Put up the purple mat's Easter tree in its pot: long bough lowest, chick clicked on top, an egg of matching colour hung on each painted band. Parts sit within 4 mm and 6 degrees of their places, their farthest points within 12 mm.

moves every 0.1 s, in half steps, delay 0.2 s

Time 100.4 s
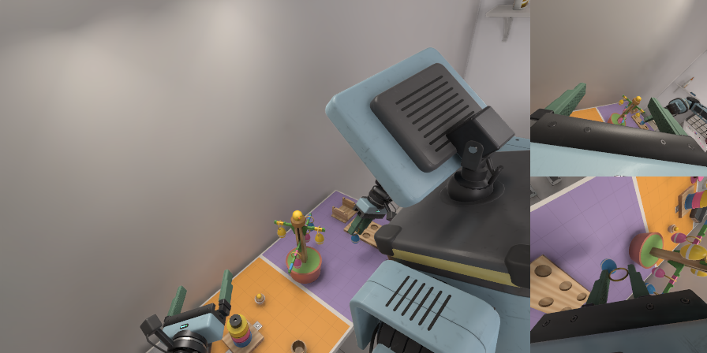C535 R537703434445583489425445462033e628639484 L443640355503507600594466500110e491683265

R429478422498530503500e369524470
R431480419498532503500e366520457
R432482417499532502500
R430484420499532502500
R426488422498534499500
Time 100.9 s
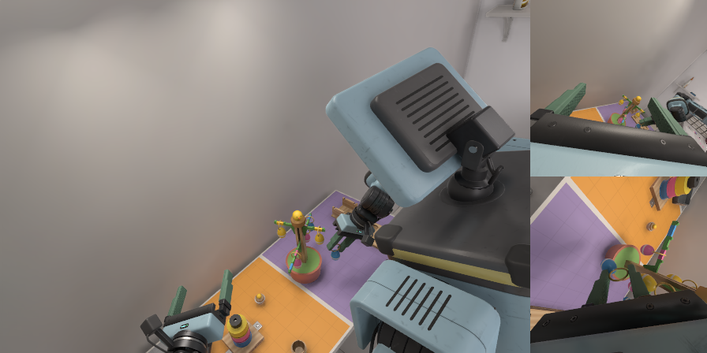C535 R519698415443582502419444482033e599644478 L443640355503507600594466500110e491683265

R421490429498536499500
R415496437497536498500
R410504450497536498500
R411508464497534498500
R422510480497530498500
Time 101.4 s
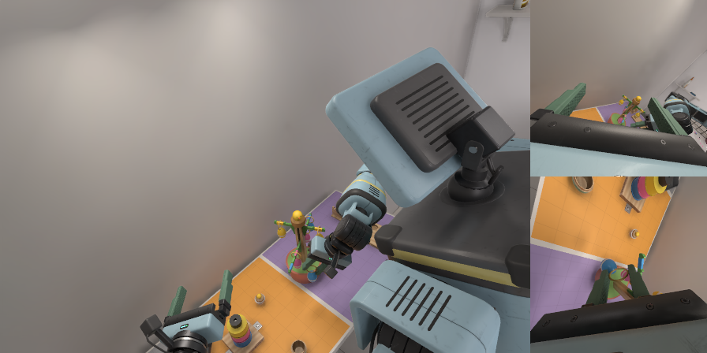C535 R495696395448583520417445514033e564648450 L443640355503507600594466500110e491683265

R441510497497524498500
R467506513498516499500
R488504519500508500500
hold
R499500504
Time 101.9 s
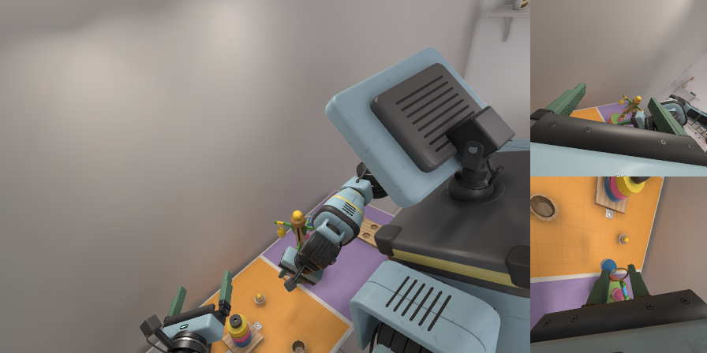C535 R482698394455585528420448531033e556649438 L443640355503507600594466500110e491683265

R500500500500500500500
hold
R502500507
R507500521499500502500
R511500531
R512502537
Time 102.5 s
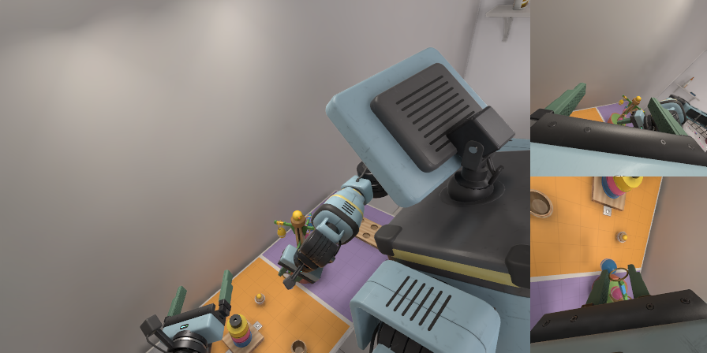C535 R483698396455585528421448531033e557649439 L443640355503507600594466500110e491683265

R510508530
R507514518
R505516509
R504512505
R500508503500500500512
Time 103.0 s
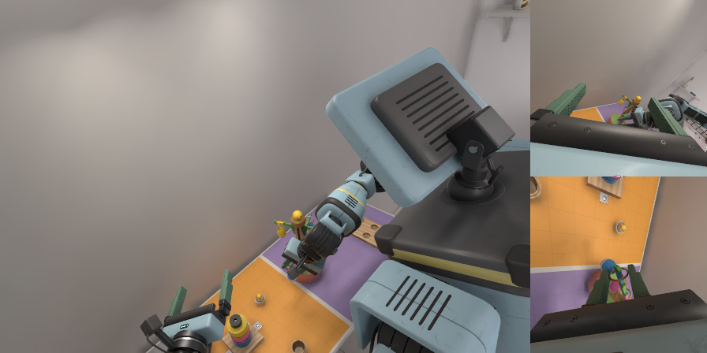C535 R485700403455585527421447531033e561650446 L443640355503507600594466500110e491683265

hold
hold
hold
hold
hold
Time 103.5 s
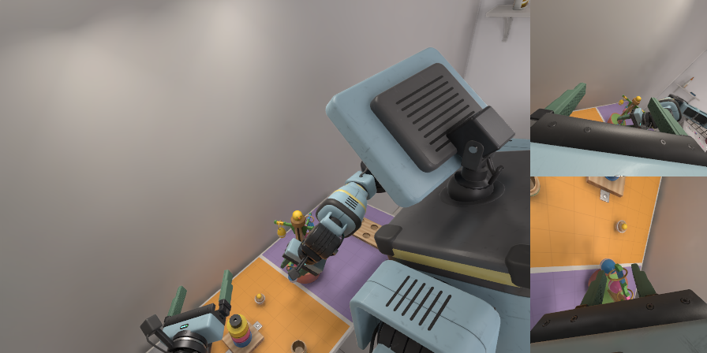C535 R485701404454585527421447531045e561651446 L443640355503507600594466500110e491683265

hold
R508484496
R519466489
R532442482
R538424477
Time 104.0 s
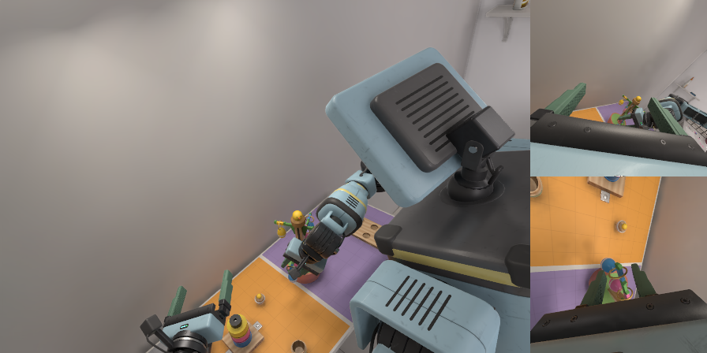C535 R486699403454585528421447532045e562650446 L443640355503507600594466500110e491683265

R538422477
R532430479
R522448484
R516468489
R508484496
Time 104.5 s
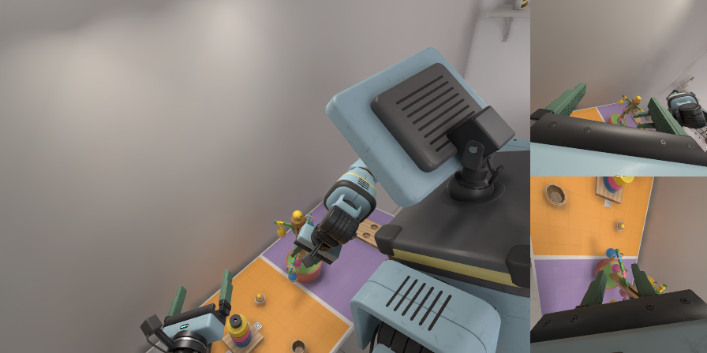C535 R496681397454585527421447531045e561642448 L443640355503507600594466500110e491683265

hold
hold
hold
hold
hold
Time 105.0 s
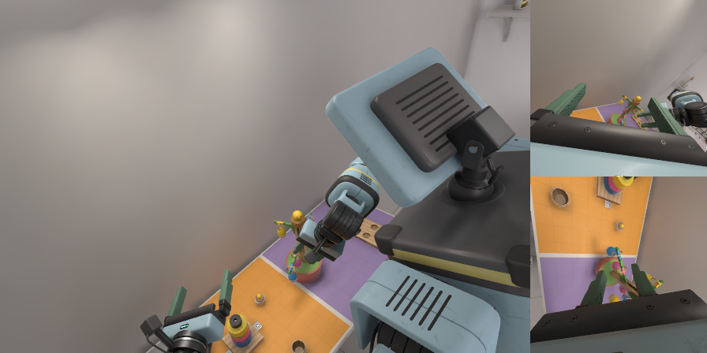C535 R497678396454585527421447531045e561639448 L443640355503507600594466500110e491683265

hold
hold
hold
hold
hold
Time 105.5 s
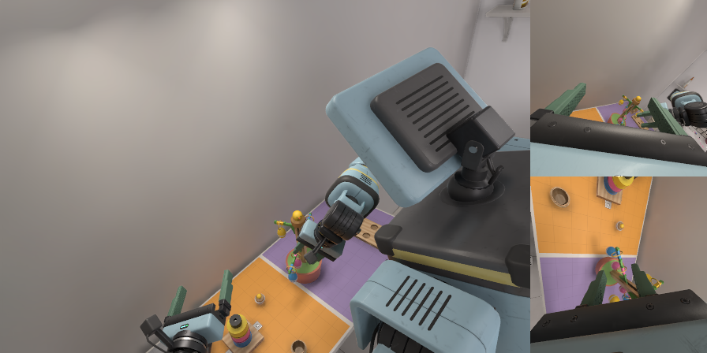C535 R497678396454585527421447531045e561639448 L443640355503507600594466500110e491683265

done
